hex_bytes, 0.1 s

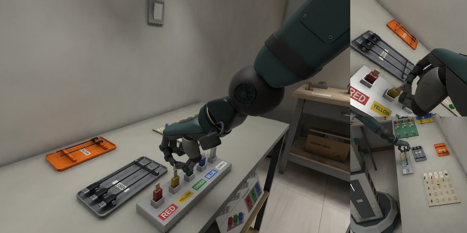R 13 253 365, -7 100 6, -72 -10 69, 0, tips 18 37 106, 19 52 108, 7 45 64. Base. Camera 328, 2 35 94, 100 -5 0

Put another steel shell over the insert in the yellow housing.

7F6811809800800800FFF800800800800800800800800800800800800
